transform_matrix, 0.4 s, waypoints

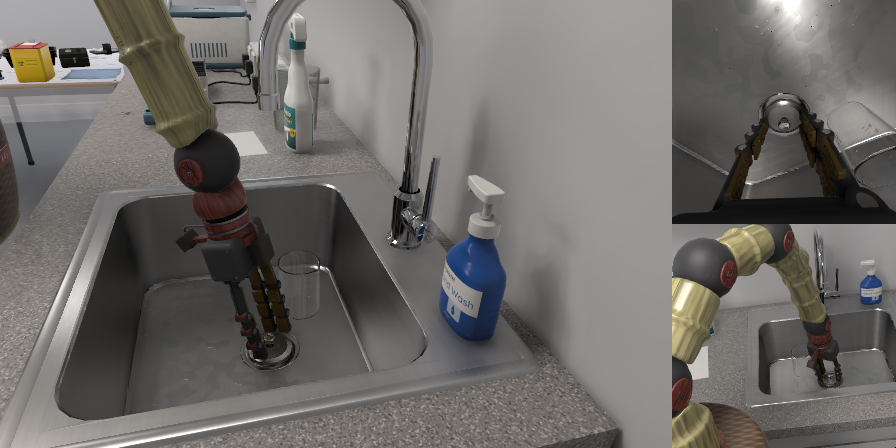R 619 -354 32, 21 -13 -97, 51 86 0, 50. Camera 576 -904 524, 23 85 -48, 97 -25 2
matrix: -0.831 0.514 0.212 0.619 0.498 0.858 -0.127 -0.354 -0.248 0.000 -0.969 0.032; gripper: 0.050

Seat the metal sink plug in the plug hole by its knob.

matrix: -0.829 0.515 0.219 0.612 0.496 0.857 -0.136 -0.350 -0.258 -0.004 -0.966 0.063; gripper: 0.053
